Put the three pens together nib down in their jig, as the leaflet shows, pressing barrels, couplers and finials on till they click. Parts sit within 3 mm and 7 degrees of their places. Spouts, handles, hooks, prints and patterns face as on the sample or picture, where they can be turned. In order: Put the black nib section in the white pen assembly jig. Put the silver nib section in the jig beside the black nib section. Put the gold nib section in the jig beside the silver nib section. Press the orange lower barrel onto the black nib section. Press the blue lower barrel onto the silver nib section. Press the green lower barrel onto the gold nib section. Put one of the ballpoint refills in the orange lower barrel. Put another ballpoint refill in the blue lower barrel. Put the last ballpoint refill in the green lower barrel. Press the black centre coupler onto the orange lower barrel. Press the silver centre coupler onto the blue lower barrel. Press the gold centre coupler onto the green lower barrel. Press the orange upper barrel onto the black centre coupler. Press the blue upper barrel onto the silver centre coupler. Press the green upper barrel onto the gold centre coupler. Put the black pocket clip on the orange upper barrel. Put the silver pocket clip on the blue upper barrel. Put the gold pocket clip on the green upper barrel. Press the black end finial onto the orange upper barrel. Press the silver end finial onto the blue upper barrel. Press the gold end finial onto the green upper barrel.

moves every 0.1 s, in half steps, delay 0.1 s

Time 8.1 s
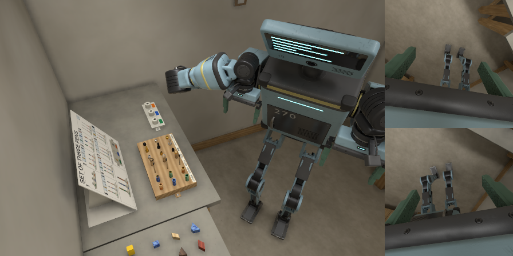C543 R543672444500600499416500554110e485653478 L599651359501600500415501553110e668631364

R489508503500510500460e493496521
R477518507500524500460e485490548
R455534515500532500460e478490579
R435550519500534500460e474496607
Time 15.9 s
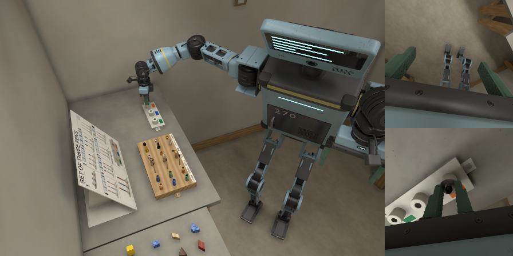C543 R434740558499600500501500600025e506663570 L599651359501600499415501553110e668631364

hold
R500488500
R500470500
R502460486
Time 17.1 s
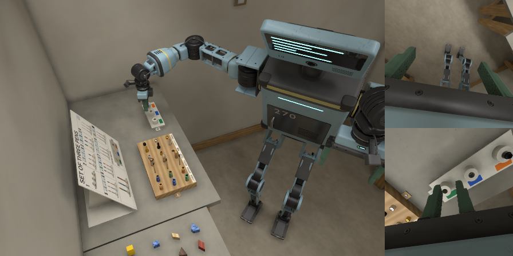C543 R438726525499600500501500600025e503661567 L599651359501600499415501553110e668631364

R513480401
R514482399
R514484399
R514484399
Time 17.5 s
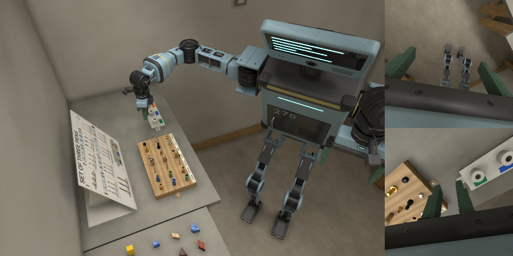C543 R441721503499600500501500600025e496662558 L599651359501600499415501553110e668631364

R514488399
R514494399501500498500
R514498399
R513508401
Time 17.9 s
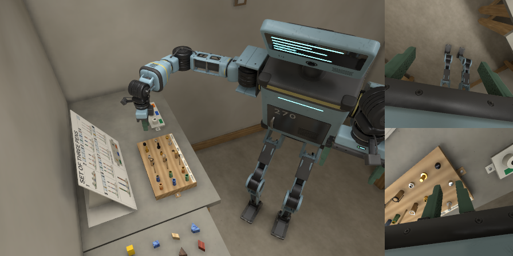C543 R444719481500600501501499600025e488665545 L599651359501600499415501553110e668631364

R513520401e473508428
R511538413
R508556429
R507564454
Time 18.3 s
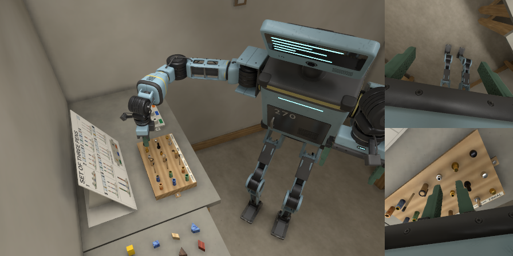C543 R446725461500600501501499600025e482667529 L599651359501600499415501553110e668631364

R505552478
R502532494
R500512500
hold
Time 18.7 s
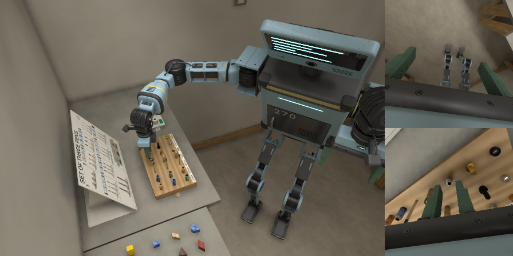C543 R447735456500600501501499600025e480670523 L599651359501600499415501553110e668631364

hold
hold
R499516502
R499532502
R499534502
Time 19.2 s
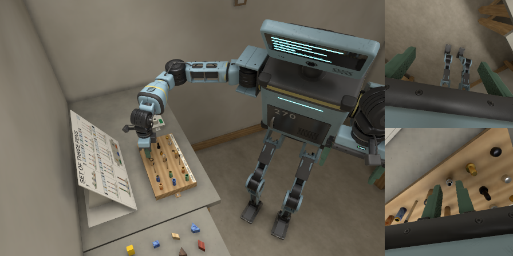C543 R447736456500600500501500600025e480671524 L599651359501600499415501553110e668631364

R498526499
hold
R500504500
R500500500498500499475
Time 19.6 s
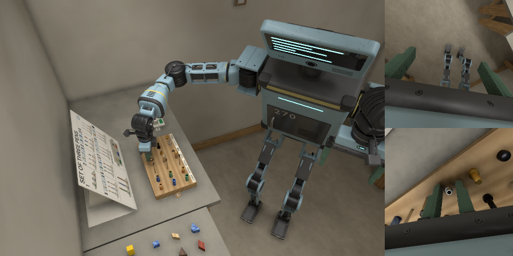C543 R446742456500600500501500600025e480672523 L599651359501600499415501553110e668631364

hold
R500500500500500500500
hold
R500496500
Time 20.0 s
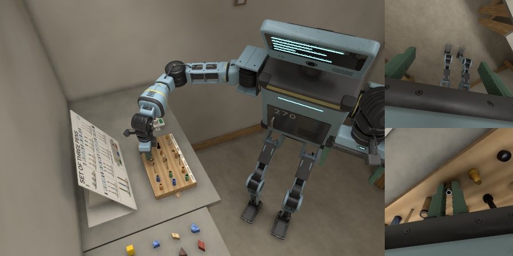C543 R446742456500600500501500600012e480672523 L599651359501600499415501553110e668631364

R500476500
R499452502
R499430510
R498420525
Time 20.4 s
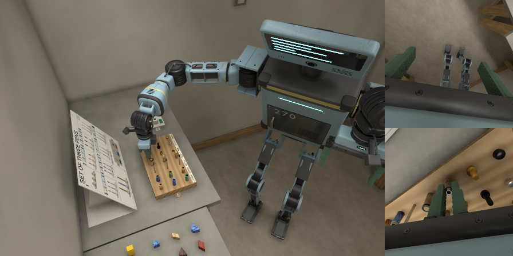C543 R446736456500600500501500600012e481671524 L599651359501600499415501553110e668631364

R496424551
R494440576
R491460592
R491478600
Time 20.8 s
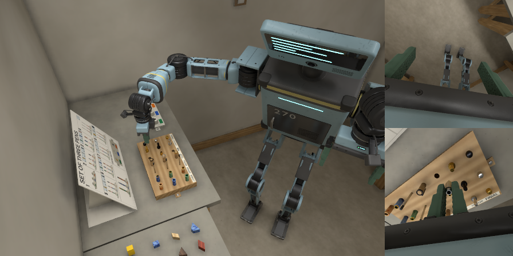C543 R446721467500600500501500600012e483667534 L599651359501600500415501553110e668631364

R491492604
R491502604
R491510604
R492514603
